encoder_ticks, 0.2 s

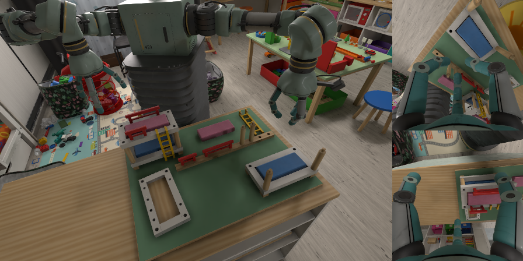R joints 103 23 -84 104 -117 121 131, 447 -63 268, 0 0 -100, 0 100 0, 142, tips 0 -82 147, 71 41 147, -71 41 147. L joints 84 81 -70 97 -137 130 -11, 400 532 208, 2 1 -100, 94 34 2, 34, tips 0 25 147, 22 -12 147, -22 -12 147. Torso joints 326. Base. Camera 900 417 611, -68 -25 -69, -25 96 -10
3221,2313,1093,3228,718,3424,3535,142,0,-82,147,71,41,147,-71,41,147,3003,2971,1254,3157,489,3523,1923,34,0,25,147,22,-12,147,-22,-12,147,326,0,0,2048

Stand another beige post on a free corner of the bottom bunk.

3221,2313,1093,3228,718,3424,3535,142,0,-82,147,71,41,147,-71,41,147,2964,2997,1280,3331,549,3501,2090,34,0,25,147,22,-12,147,-21,-13,146,326,0,0,2048
